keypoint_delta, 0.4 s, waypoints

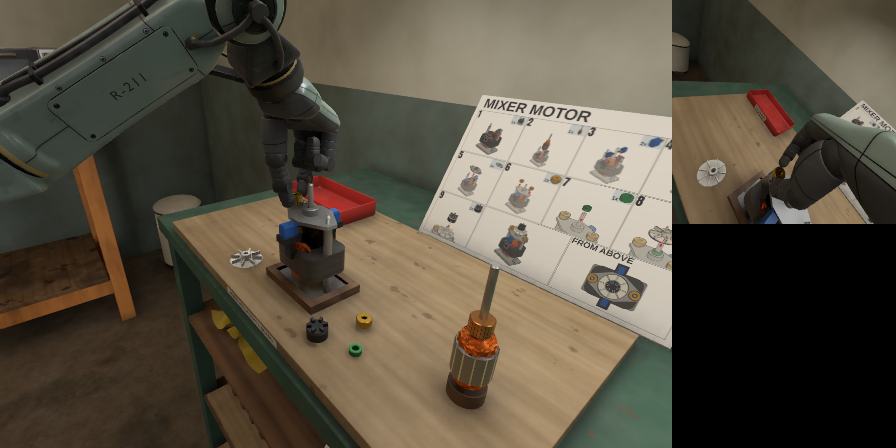R -55 191 509, -1 100 0, 44 0 90, 11, tips 20 35 149, 21 77 150, 8 54 76, -13 50 68. Camera 350, 1 43 90, 100 -2 0

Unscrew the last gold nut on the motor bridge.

R498501499485499510519500489t500498500i499501500m500499507r500498509
